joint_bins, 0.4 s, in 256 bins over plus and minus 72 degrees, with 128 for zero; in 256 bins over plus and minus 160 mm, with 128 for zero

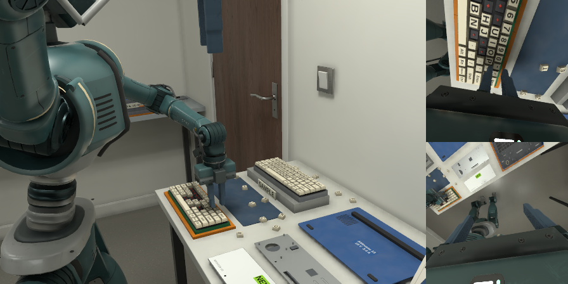R joints 161 49 -121 101 -43 109 -133, 329 -254 552, 0 0 -100, 0 -100 0, 110. L joints 50 52 -79 115 -121 81 -12, 361 209 55, 0 0 -100, 96 27 0, 20. Torso joints 473. Base. Camera 275 -852 599, 8 94 -32, 99 -10 -6

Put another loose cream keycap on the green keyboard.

128 128 128 128 128 128 128 255 137 101 131 86 133 129 116 65 128 128 128 128
